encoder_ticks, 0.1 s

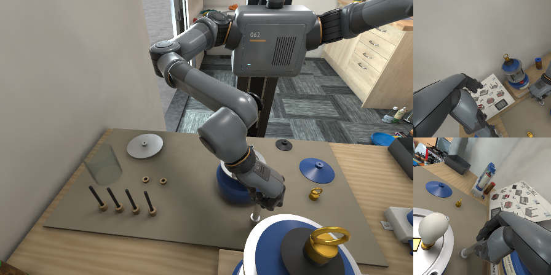R joints 75 46 -66 76 106 -59 -37, 670 -74 120, 0 0 -100, 27 96 0, 7, tips 17 34 123, 25 59 125, 6 57 125, -13 40 63. L joints 108 56 -57 66 -99 97 -148, 610 120 500, -1 0 -100, -100 0 1, 96, tips 17 13 122, 29 -106 123, 6 -107 125, -18 -107 121. Torso joints 651. Base. Camera 952 -176 562, -75 -7 -66, -8 100 -2
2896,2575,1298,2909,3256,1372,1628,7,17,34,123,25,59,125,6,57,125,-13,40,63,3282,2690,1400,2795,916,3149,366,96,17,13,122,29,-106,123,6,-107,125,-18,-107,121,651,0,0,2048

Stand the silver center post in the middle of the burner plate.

2896,2575,1298,2909,3256,1372,1628,0,18,44,120,25,53,123,6,52,123,-13,40,60,3282,2690,1400,2795,916,3149,366,96,17,13,122,29,-106,123,6,-107,125,-18,-107,121,651,0,0,2048
